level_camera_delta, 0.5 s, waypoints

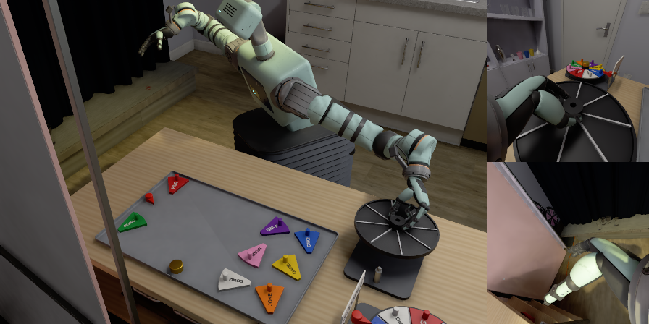R -368 670 1642, -27 42 -87, -84 34 42, 81, tips 13 -10 103, 18 89 104, 3 90 105. L 362 775 804, -63 70 -35, -49 0 87, 19, tips 13 -17 104, 13 -60 106, 6 -38 53. Base. Camera 881, -1 59 81, 100 2 0

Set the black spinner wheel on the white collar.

R500500500 L500516501500500499485t502485497i501514496m500500501 B500500500
